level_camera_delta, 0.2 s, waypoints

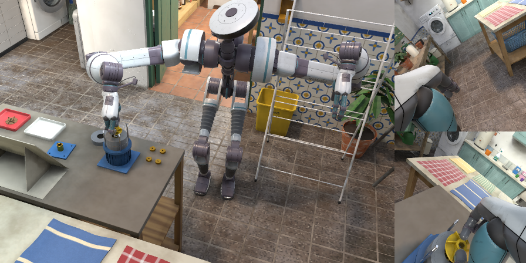R -320 1072 1325, 0 100 0, -10 0 -99, 10, tips 24 36 134, 26 76 136, 9 55 79. L 661 995 1447, 0 100 0, 17 0 98, 119, tips 21 14 152, 30 -130 154, 6 -130 154. Base. Camera 1253, 2 63 78, 100 -4 0

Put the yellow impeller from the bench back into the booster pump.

R500503502500498500490t500507497i501493497m500500500 L500500500 B500500500
